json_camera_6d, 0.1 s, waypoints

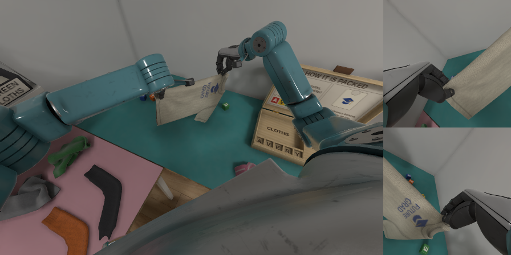R 125 -227 594, -8 45 89, -49 -79 36, 0, tips 12 45 122, 22 55 125, 4 57 126. L -118 -120 534, -5 45 89, 40 83 -39, 1, tips 17 -40 123, 20 -57 125, 4 -55 125. Base. Head -26 56. Camera 1425, 0 -56 -83
{"right": {"position": [0.125, -0.227, 0.594], "rotation": [-0.867, 0.412, -0.280, -0.493, -0.793, 0.358], "gripper": 0.000, "thumb": [0.012, 0.045, 0.122], "index": [0.022, 0.055, 0.125], "middle": [0.004, 0.057, 0.126]}, "left": {"position": [-0.118, -0.120, 0.534], "rotation": [0.917, -0.331, 0.222, 0.395, 0.830, -0.393], "gripper": 0.001, "thumb": [0.017, -0.040, 0.123], "index": [0.020, -0.057, 0.125], "middle": [0.004, -0.055, 0.125]}, "base": [0.000, 0.000, 0.000], "head": [-0.460, 0.972]}

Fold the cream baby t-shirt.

{"right": {"position": [0.139, -0.233, 0.574], "rotation": [-0.903, 0.355, -0.241, -0.423, -0.832, 0.360], "gripper": 0.000, "thumb": [0.021, 0.078, 0.103], "index": [0.019, 0.031, 0.112], "middle": [0.005, 0.042, 0.118]}, "left": {"position": [-0.117, -0.140, 0.524], "rotation": [0.946, -0.271, 0.180, 0.321, 0.866, -0.384], "gripper": 0.000, "thumb": [0.017, -0.052, 0.118], "index": [0.020, -0.046, 0.121], "middle": [0.005, -0.053, 0.123]}, "base": [0.000, 0.000, 0.001], "head": [-0.458, 0.973]}
